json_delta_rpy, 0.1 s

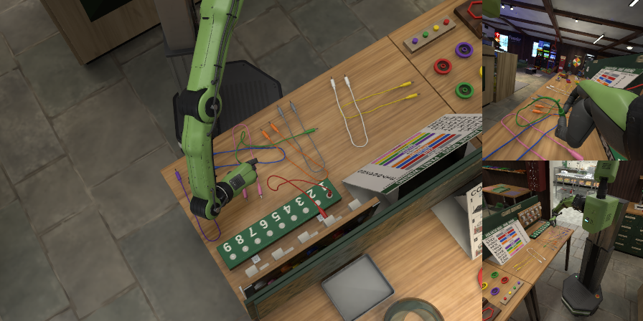R 41 -540 925, 21 51 -83, 88 28 39, 1, tips 18 35 106, 19 57 107, 7 45 63, -11 43 56. Base. Camera 41 -1139 2512, -1 36 -93, 99 -13 -6

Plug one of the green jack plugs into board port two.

{"arm": {"position": {"x": 0.0, "y": 0.2, "z": -9.8}, "grip": 0.00}}
